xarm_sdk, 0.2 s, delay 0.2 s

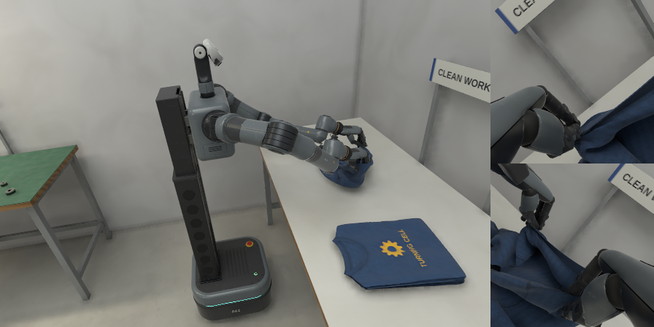R 651 -216 936, 31 9 -95, 91 26 32, 0, tips 15 35 124, 24 49 124, 6 49 125, -13 50 122. L 748 -31 934, 41 -3 -91, -91 7 -41, 0, tips 25 -56 117, 26 -71 129, 6 -50 124, -13 -47 121. Base. Camera 78 -1249 1655, 7 86 -51, 98 -14 -11
right.set_servo_cartesian([651.2, -216.0, 935.6, 161.1, -0.2, 106.1])
right.set_gripper_position(0)
right.move_thumb(15.5, 35.5, 124.4)
right.move_index(23.7, 49.1, 124.4)
right.move_middle(5.6, 48.7, 125.2)
right.move_ring(-12.8, 50.3, 121.8)
left.set_servo_cartesian([747.7, -30.8, 934.3, -155.8, -0.2, -94.2])
left.set_gripper_position(0)
left.move_thumb(24.9, -55.7, 117.3)
left.move_index(25.6, -71.3, 128.7)
left.move_middle(5.6, -50.1, 124.4)
left.move_ring(-12.6, -47.3, 121.3)
base.move(0.0, 0.0, 0.0)

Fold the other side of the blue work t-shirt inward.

right.set_servo_cartesian([652.1, -219.0, 936.5, 160.8, -0.1, 105.5])
right.move_thumb(18.9, 57.8, 116.3)
right.move_index(22.8, 37.5, 119.9)
right.move_middle(5.6, 41.9, 121.6)
right.move_ring(-12.8, 46.0, 119.8)
left.set_servo_cartesian([747.8, -29.6, 931.9, -156.0, 0.2, -93.6])
left.set_gripper_position(261)
left.move_thumb(12.1, -15.9, 123.9)
left.move_index(25.5, -68.3, 125.6)
left.move_middle(5.6, -67.6, 123.7)
left.move_ring(-14.2, -66.3, 121.8)
